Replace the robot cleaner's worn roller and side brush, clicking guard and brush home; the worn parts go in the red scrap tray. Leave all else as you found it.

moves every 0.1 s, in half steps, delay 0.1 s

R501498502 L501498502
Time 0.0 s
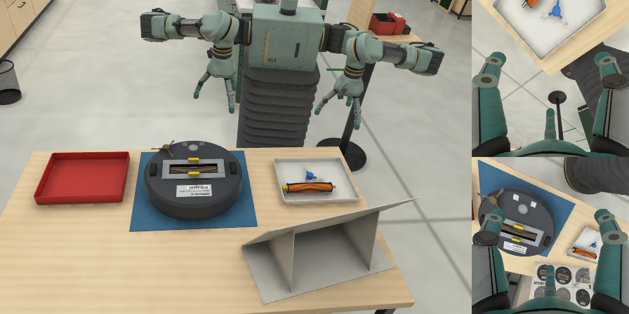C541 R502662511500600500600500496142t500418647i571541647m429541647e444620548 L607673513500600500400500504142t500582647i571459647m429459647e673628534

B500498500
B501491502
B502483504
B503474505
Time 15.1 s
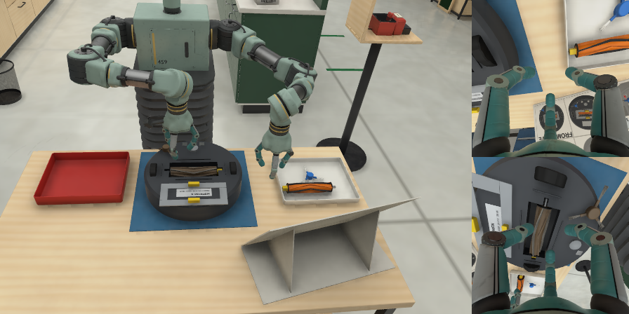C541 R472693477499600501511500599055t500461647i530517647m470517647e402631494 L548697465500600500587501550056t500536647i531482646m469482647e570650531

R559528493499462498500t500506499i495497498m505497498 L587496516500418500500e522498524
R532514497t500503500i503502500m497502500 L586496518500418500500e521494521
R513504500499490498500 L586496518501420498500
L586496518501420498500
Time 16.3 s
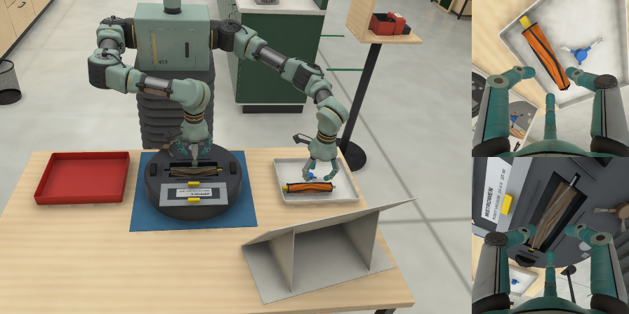C541 R483698475500600500489500599052t500466646i530517647m470517647e415634495 L585708471500600500490500599056t500536647i531482646m469482647e578655542

L497498503500500500500
hold
hold
hold
L497496503
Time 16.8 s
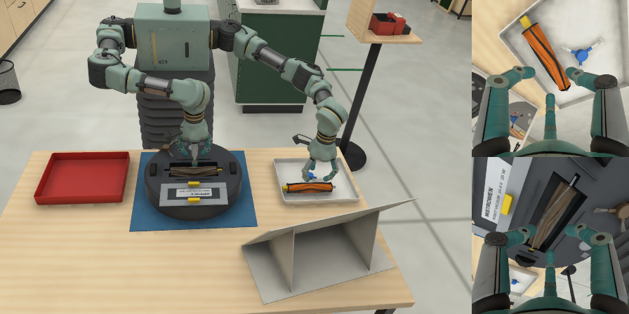C541 R483698475500600500489500599052t500466646i530517647m470517647e415634495 L585708471500600500490500599056t500536647i531482646m469482647e578655542

R495496503
R494496505 L494494505
hold
hold
hold
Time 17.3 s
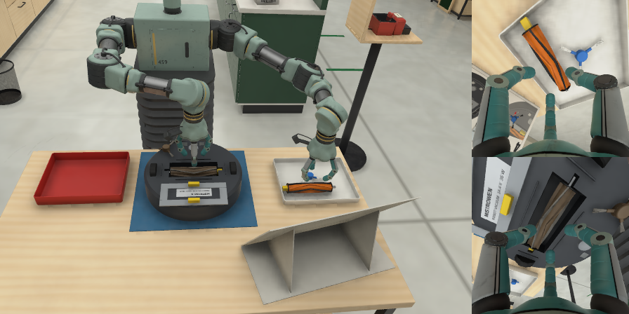C541 R482698475500600500489500599052t500466646i530517647m470517647e414634495 L585708472500600500490500599056t500536647i531482646m469482647e578655542

R496516501 L496510501
R494536500500502500500 L492524498
R494552500 L490540493
R496552501 L490548491
R498546501 L493546496
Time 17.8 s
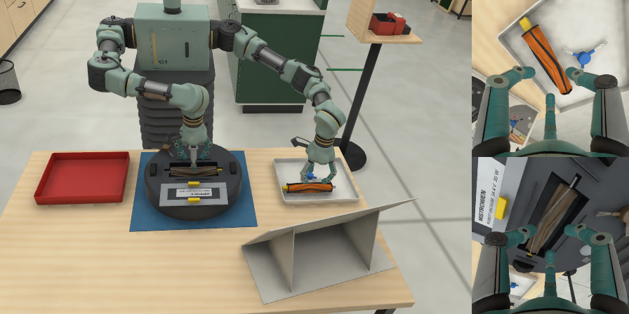C541 R482703475500600500490500599052t500466646i530517647m470517647e414637495 L584712471500600500490500599056t500536647i531482646m469482647e577657541

R497538503 L494538500
R497524503 L497530503
L497526503
L497516503
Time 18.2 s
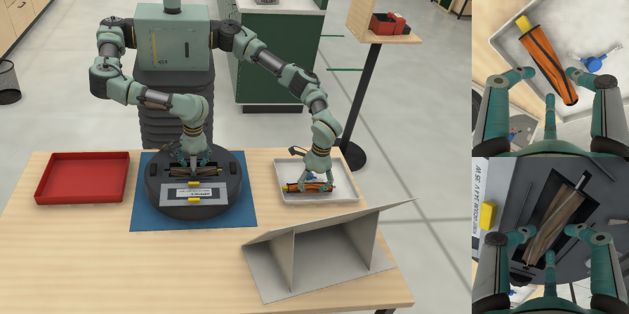C541 R482710475500600500490500600052t500466646i530517647m470517647e414642494 L583720470500600500490500599056t500536647i531482646m469482647e576661541

hold
L498498501
Rt500503500i496498500m504498500
Rt500504500m505497500
Rt500504500i495497500
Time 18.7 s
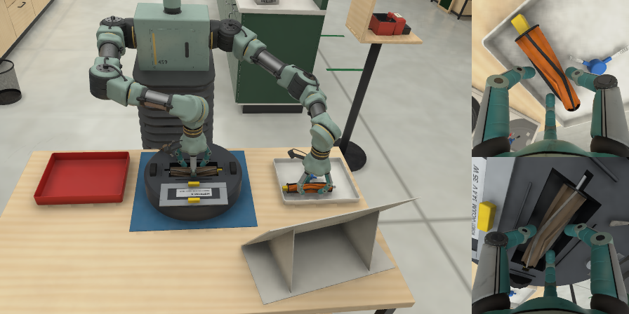C541 R482711475500600500490500600051t500467646i529517647m471517647e414642494 L583722470500600500490500599056t500536647i531482646m469482647e575663541

Rt500499500i495497500m505497500
Ri495497500m505497500 Lt500496500i497502500m504502500
R499498504i495496500m505496500 Lt500495500i496502500
R498498506i495496499m505496499 L498496501t500495500i496502500m504502500
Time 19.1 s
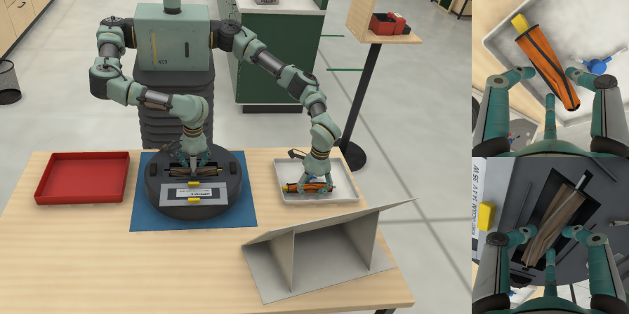C541 R482711475500600500490500600045t500466647i524515647m475515647e414642494 L583722470500600500490500599054t500535647i531482646m470483647e575663541

Ri494496499m506496499 L498496499t500498500i496502500m504503500
R497498503i495496499m506496499 Lt500501500i496503500m504503500
R497498503t500501500i495496500m505496500 L498496499i496503500m504503500
Ri495496500m505496500 L498498499i496503500m505503500
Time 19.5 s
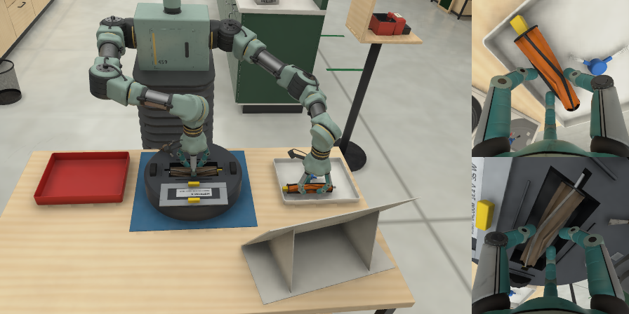C541 R482711476500600500490500600039t500465647i520513647m480513647e414642494 L583722470500600500490500599046t500533647i526484647m474485647e575663540

R497498503i495496499m505495499 L498498499500502500500t500499500i496503500m505503500
Ri494495499m506495499 L498496499i495503500m505503500
R497498503i494495499m506495499 L498496499i495503500m505504500
Ri494495499m506495499 L498498499i495503499m505504499
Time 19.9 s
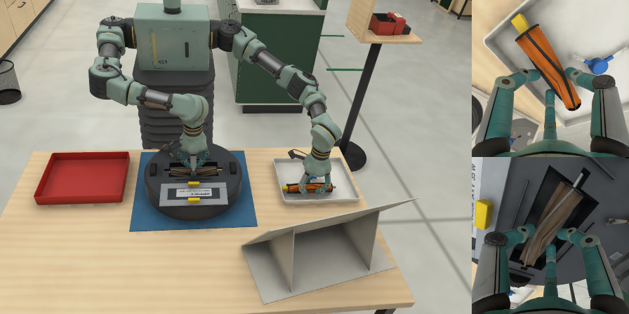C541 R482711476500600500490500599034t500464647i516511648m484511648e414642494 L583722469500600500491500600041t500535647i523487647m479487647e575663540

R497500503i494495499m507494499 L498498499t500498499i495504499m506504499
R497500503t500502499i493495498m507494498 L498498499i495504499m506504499
Ri493494498m507494498 L498498499
R497500503t500502499i493494498m507494498 L498498499t500498500i496503500m505504500
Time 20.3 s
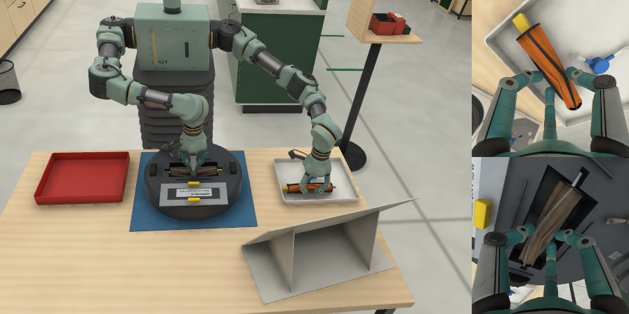C541 R481710476500600500490500599030t500462647i512509648m488509648e414642494 L583722469500600500491500600036t500536647i518489647m483489647e574662539

Rt500502500 L498498499i496503500m505504500
Rt500501499i494494498m507494498 L498498499t500498499i495504500m506505499
Rt500505499i495495497m506494496 Li495504499m507505498
Rt500512497i487490491m513490491 Li494504499m507505498
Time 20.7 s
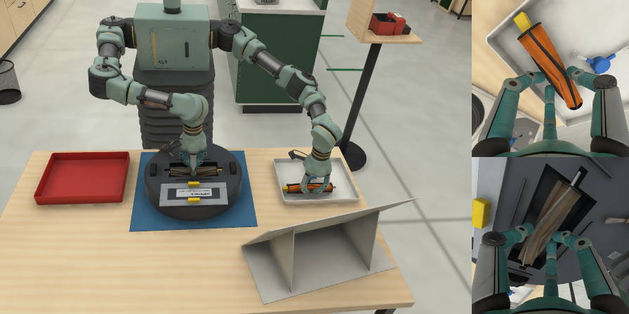C541 R481710477500600500490500599025t500461647i509507648m492508648e413642494 L583722468500600500491500600032t500538648i515491647m487491648e574662538

Rt500519495i480486485m520486485 L498498501t500498499i494504499m506505499
Rt500521493i479485483m521485483 Lt500498499m506505499
Rt500520494i480485484 Lt500499500i494505499m506506499
hold
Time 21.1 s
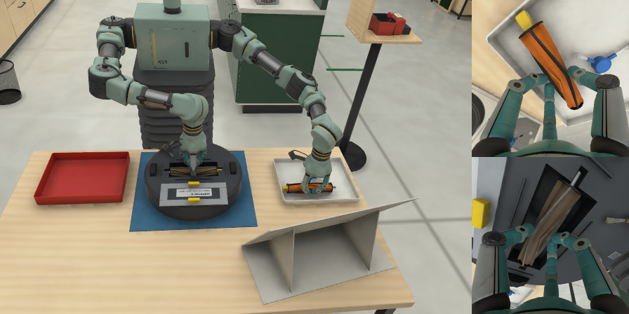C541 R481711477500600500490500599021t500462647i506507647m495507647e413642494 L584722468500600500491500600026t500540647i510493647m491493648e573662538

Lt500499499i495505499
Lt500494498i494504496m507506495
Lt500486496i487508490m515510489
Lt500479494i480512484m522514482
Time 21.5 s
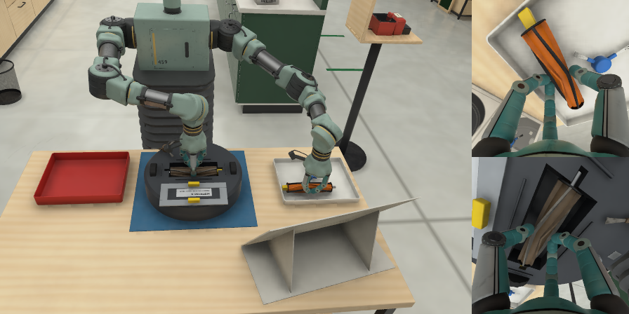C541 R481711477500600500490500599021t500463646i506507646m495507647e413642494 L584722468500600500491500600023t500542647i507495648m494495648e573662538

R498492501 L497490503t500478494i480512484m522514482
R498486501 L497482503i480512485
R498480499 L498472501
R499476502 L497462503m521514483
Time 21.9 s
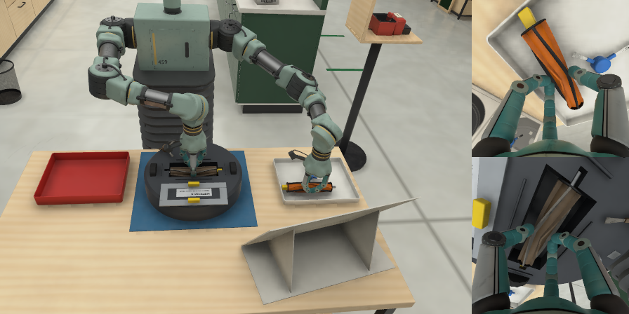C541 R481710477500600500490500600021t500463646i506507646m495507647e413642494 L583721468500600500491500600020t500540646i506496646m496496647e574662538

R499472502 L497444503
R499466502 L497430503
R498450501 L498430501
R498434501 L498440501
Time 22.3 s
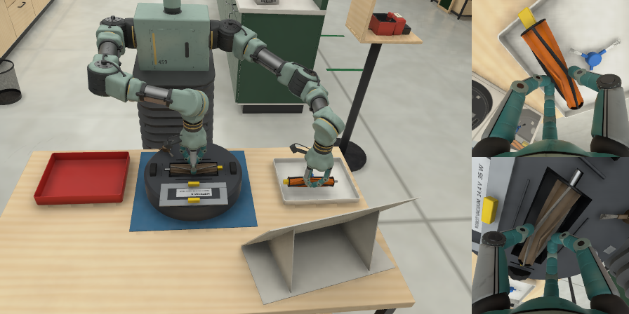C541 R481706477500600500490500600021t500462646i506507646m495507646e413639494 L584713468500600500491500600020t500540646i506495646m496495647e575657539

R498432501m519485484 L497462503
R499442504
R499464504
hold
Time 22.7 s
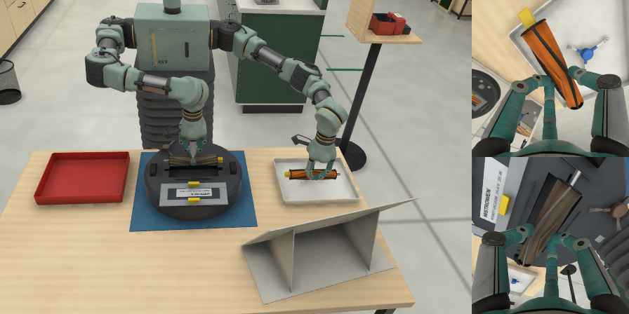C541 R481696476500600500490500600021t500462646i506507646m495507646e413632495 L583706468500600500491500600020t500540646i506495646m496495647e576653538

hold
hold
R477498501 L497478503
R454498499 L495458503
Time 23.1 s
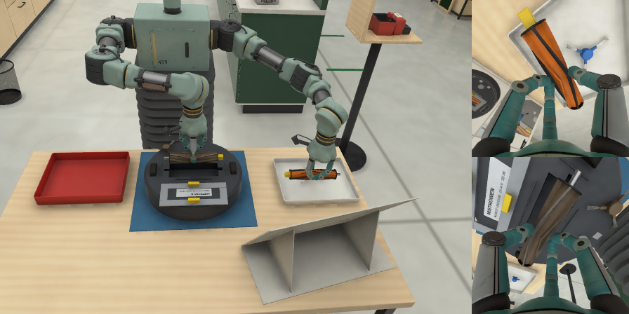C541 R482694477500600500490500600021t500462646i506507646m495507646e413631495 L583706468500600500491500600020t500540646i506495646m496495647e576653538

R420496494 L486440504500510500500
R395496493 L471436506500522500500
R377496492 L450446508500542500500
R373498492 L433464509500556500500
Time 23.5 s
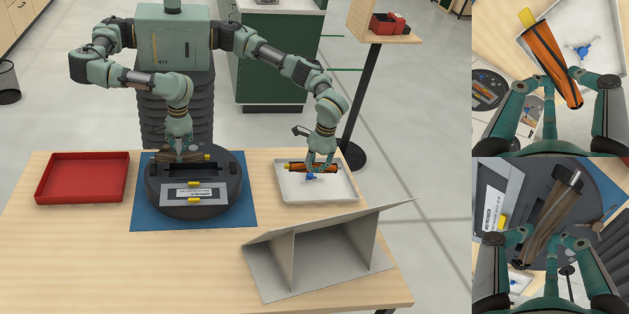C541 R468694475500600500490500600021t500462646i506507646m495507646e402630494 L581697468500600500499500600020t500540646i506495646m496495647e576649538

R371498492 L418482508500570500500
R371498492 L413492511500576500500
R371496492 L409494510500580500500
R371496492 L407496511500580500500
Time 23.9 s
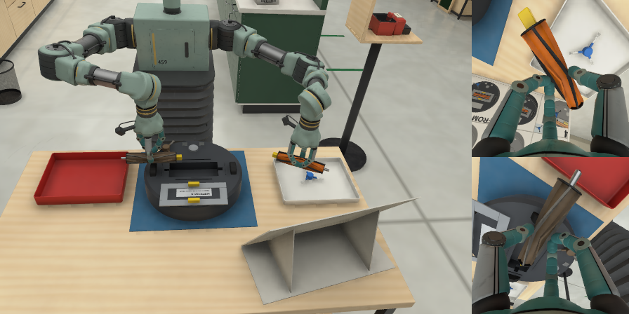C541 R445694474500600500490500599021t500462646i506507646m495507646e381630496 L567694469500600500540500592020t500540646i506495646m496495647e577647539

R369498491 L405496511500580500500
R369498491 L407498511500580500500
R369498491 L409496510500580500500
R371498492 L409496510500578500500
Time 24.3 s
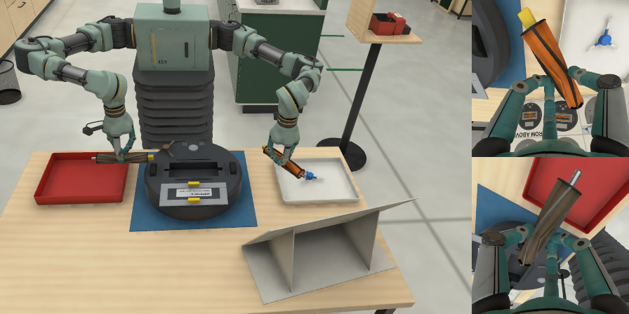C541 R422694472500600500490500599021t500462646i506507646m495507646e361629502 L551694471500600500579500562020t500540646i506495646m496495647e575646537

R371498492 L407496511502578501500
R373504492 L409496512502580501500
R385528494 L409498512501580502500
R402556493 L409498510501580502500
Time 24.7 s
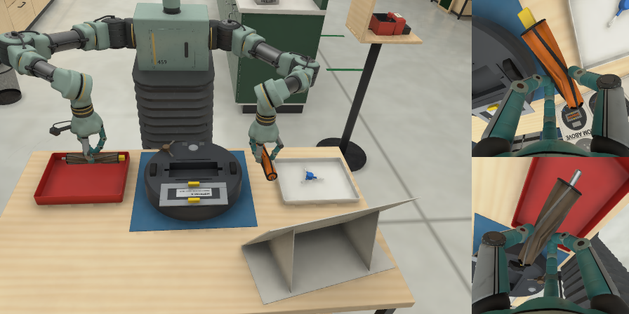C541 R400694470500600500490500600021t500462646i506507646m495507646e345629511 L535694473500600500599500517020t500540646i506495646m496495647e572645533

R436588497 L407498509501580502500
R467604498 L409498510502580501500
R491598501 L409500510502578501500
R499580502 L409500510501578502500
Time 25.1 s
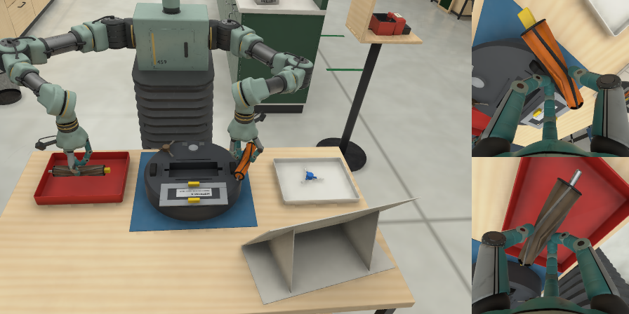C541 R389710469500600500490500599021t500462646i506507646m495507646e338637516 L518694474500600501595500468020t500540646i506495646m496495647e565643527

R501558502 L409498510499580502500
R501542504 L410496512499580502500
R501524504 L409498512502580501500
Rt500515496i485489489m515488489 L409498512502578501500
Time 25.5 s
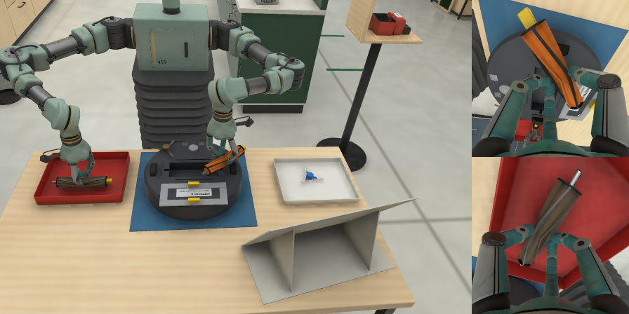C541 R389721469500600500490500600021t500462646i506507646m495507646e338644516 L502694475500600502569501427020t500540646i506495646m496495647e557641521

Rt500505499i495496497m505496497 L411498510502576501500
R501496502t500499500i501500500m499500500 L417498510501574502500
R501494502t500498500i502501500m498501500 L433498509501562502500
Rt500497500i503502500m497502500 L448498507499548502500
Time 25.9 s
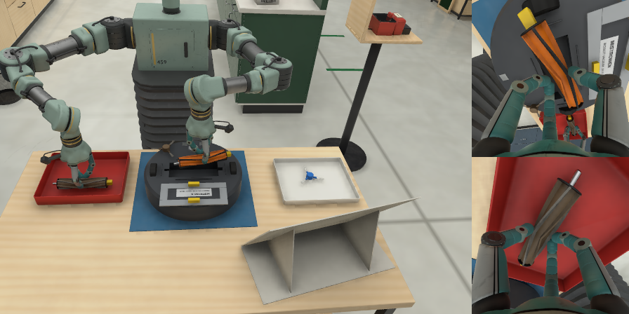C541 R389722469500600500490500600023t500461647i507507647m494507647e338644516 L486694477501600503529503404020t500540646i506495646m496495647e546638515

Rt500496500i503502500m497502500 L469498505499528502500
Rt500489500i517509500m482508500
Rt500487500i526513500m473513500
Rt500492500i523510500m476511500
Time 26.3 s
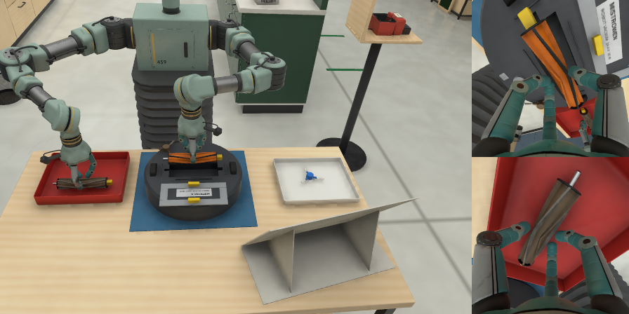C541 R388722469500600500490500600043t500453647i517513647m484512647e338644516 L481695477501600503512503401020t500540646i506495646m496495647e541637512

Rt500499500
Rt500504500m494502500
Rt500506500
R503498503t500507500 L503496503
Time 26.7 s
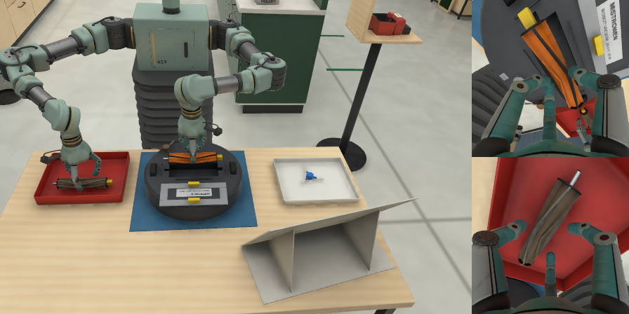C541 R389722469500600500490500600071t500450647i535520647m465521647e338644516 L481695477500600503512503401020t500540646i506495646m496495647e541637512

R506496502t500507500 L506498502
Rt500506500
L506498502
hold
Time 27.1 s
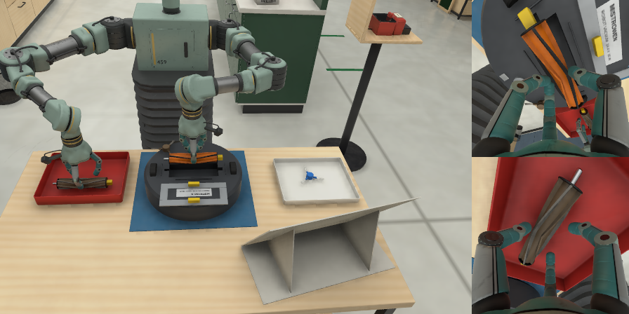C541 R389722469500600500490500599066t500458647i535520647m465520647e338644515 L481695477500600503512503401020t500540646i506495646m496495647e541637512

hold
hold
R501480502 L501516504499500502500
R501462502 L501534504498500506500
R501436502 L503548505
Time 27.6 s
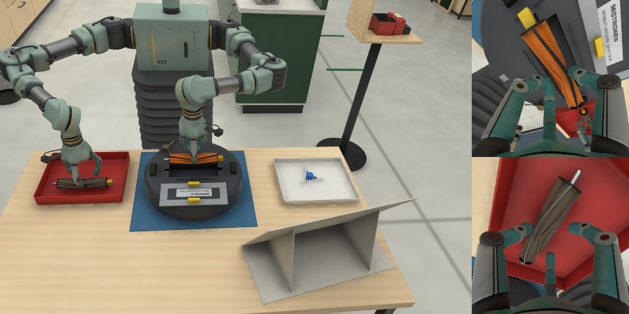C541 R389720469500600500490500600066t500459647i535520647m465520647e338644515 L482696477500600503512503401020t500540646i506495646m496495647e542638513

R503420503 L503544503498500506500
R503402503 L501532502
R503394503 L501520502
R501404502 L500508500
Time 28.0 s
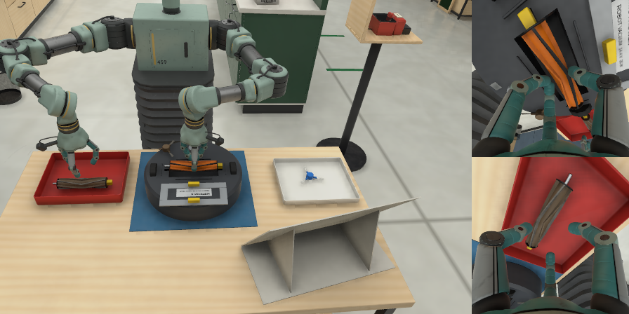C541 R389706469500600500490500600066t500459647i535520647m465520647e337638516 L482704478497600502512503401020t500540646i506495646m496495647e543644513

R501428502 L502506501
R501458502 L502504501
R501480502 L501504504
L502502507
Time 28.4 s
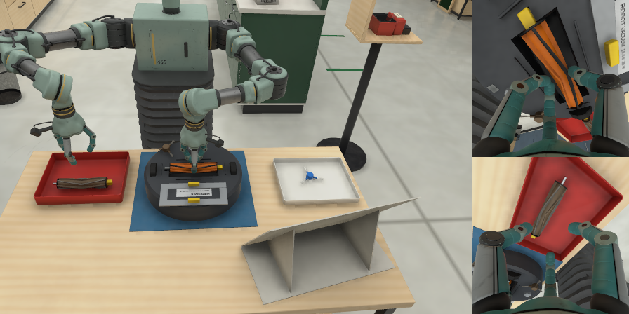C541 R389695469500600500490500600066t500459647i535520647m465520647e337631517 L482705477497600502512503401020t500540646i506495646m496495647e543645513

L502504507
L503506505
L503508503501500498500
L502512501501500496500
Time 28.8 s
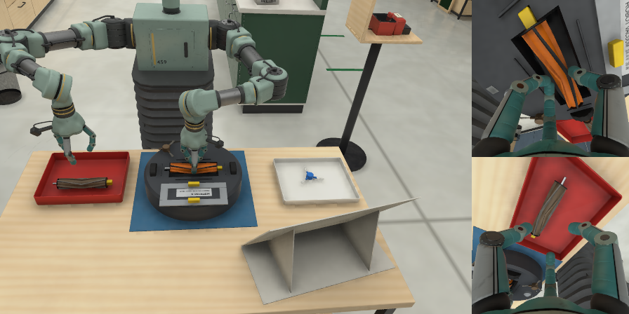C541 R389694469500600500490500600066t500459647i535520647m465520647e337630517 L482707478497600502512503401020t500540646i506495646m496495647e544646513

L500514500500500494500
L500514500
L499512502499500496500
hold
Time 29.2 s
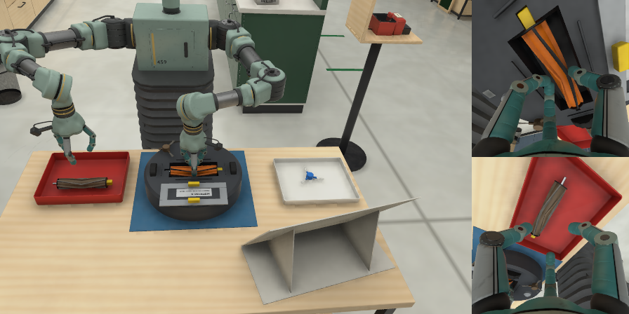C541 R389695469500600500490500600066t500459647i535520647m465520647e337630517 L482710477500600503512503401020t500540646i506495646m496495647e542647513

L501502502501500498500
hold
Lt500480495
hold
Lt500485496i485510489m516511488
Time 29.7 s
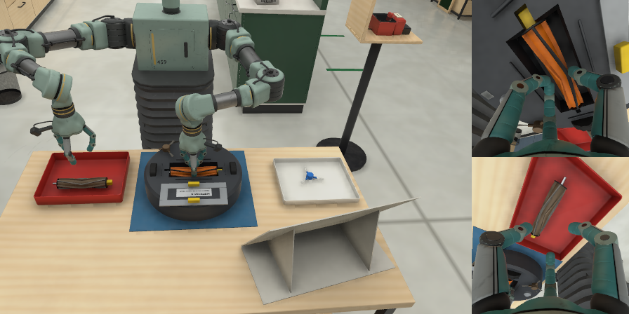C541 R389695469500600500490500600066t500459647i535520647m465520647e337630517 L482710477501600503512503401020t500540646i506495646m496495647e541647512

L502498501t500495499i495503497m506504497
L503496497t500501500i501500500m499500500
L504496495t500502500i502499500m498499500
L502496492t500503500i502499500m497499500
L502494492t500505500i503499499m496499499
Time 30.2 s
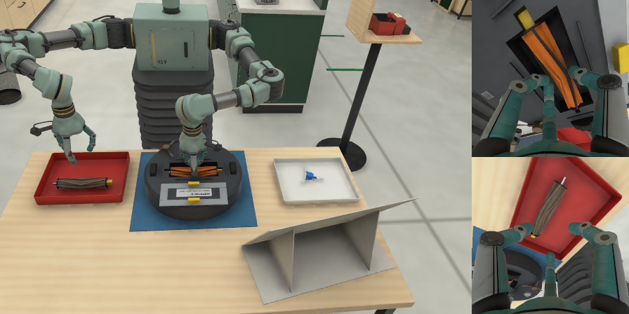C541 R389694469500600500490500600066t500459647i535520647m465520647e337630517 L482710477501600503512503401024t500541646i508494647m494493648e541647512

L502492492t500511500i519491499m481493498
L502480492t500514500i528487498m471488497
L502468492t500499501i513495501m486496500
L502452492t500490501i499501501m499500501
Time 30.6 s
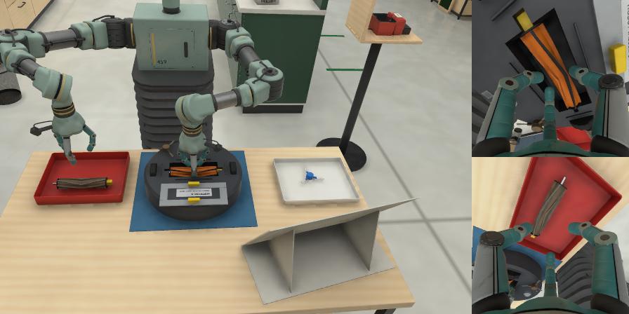C541 R389694469500600500490500600066t500459647i535520647m465520647e337630517 L482709476501600504512504401046t500542646i523486646m479487646e540646512

L503444490m505503501
L504442474498502501500t500488500i496502500
L506448452t500496500i498501500
L508464427496504501500t500495498i492505497m508505497
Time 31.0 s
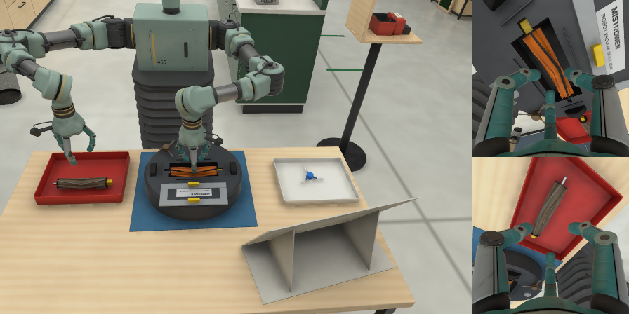C541 R389695469500600500490500600066t500459647i535520647m465520647e337630517 L482701473501600503512503401041t500532647i523487647m477487646e540640512

L509478415496504501500t500496500i498501500m502501500
L509488423496504501500t500495500
L509494444
L505496470498502501500t500497499i496503499m505503499
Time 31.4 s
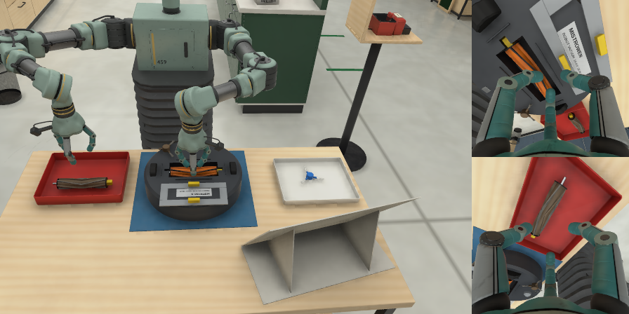C541 R389695469500600500490500600066t500459647i535520647m465520647e337630517 L483696459501600501510501401032t500526646i520489646m480489646e533636509

Lt500492497i488507495m512507495
Lt500499500i501499500m499499500
Lm495497502
hold
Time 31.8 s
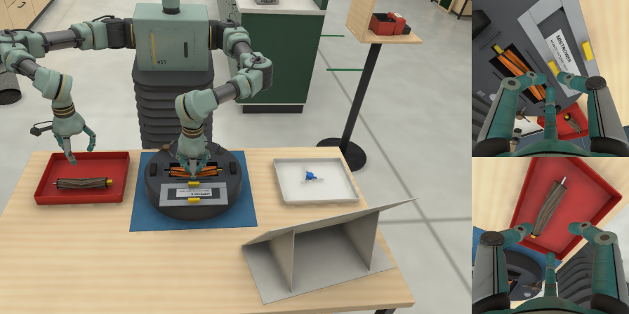C541 R389694469500600500490500600066t500459647i535520647m465520647e337630517 L484696455500600500509500400018t500520645i514492644m486492644e530636509

L501500502
L502512501
L502526501
L502536501
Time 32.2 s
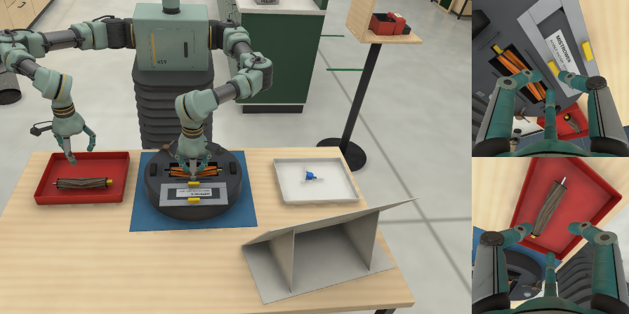C541 R389695469500600500490500600066t500459647i535520647m465520647e337630517 L483696455500600500509500400031t500523646i520488646m480488647e530636509

L504538501
L504534501
L503530503
L501518502
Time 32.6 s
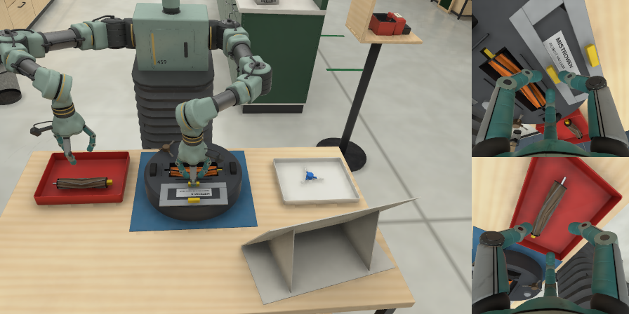C541 R389695469500600500490500600066t500459647i535520647m465520647e337630517 L484703455500600500509500400031t500523646i520488646m479488647e530641508

hold
hold
hold
Lt500496500i497502500m505503500
hold
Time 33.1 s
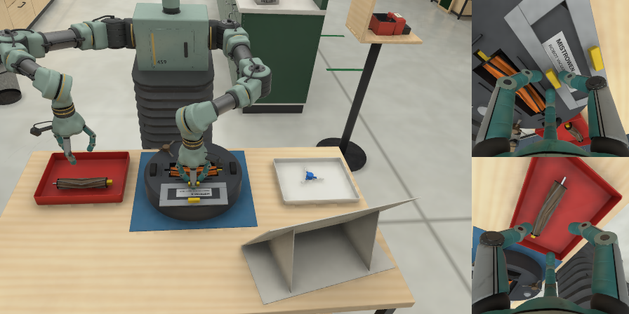C541 R389695469500600500490500600066t500459647i535520647m465520647e337630517 L484706455500600500509500400031t500523646i520488646m479488647e530642508

L503498505t500496500i496502500
Lt500496500i496502500m505503499
Lt500496500i496502500m505503500
Lt500496500i496503500
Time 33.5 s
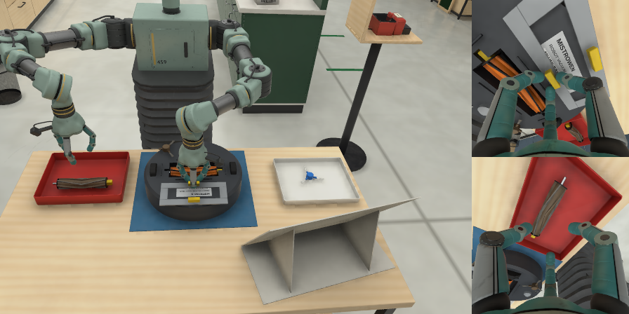C541 R389695469500600500490500600066t500459647i535520647m465520647e337630517 L484706455500600500509500400021t500519646i517490646m485491647e530642508

Lt500501500i496503500m499500500
Li496503500
Li495503500
Li495503500
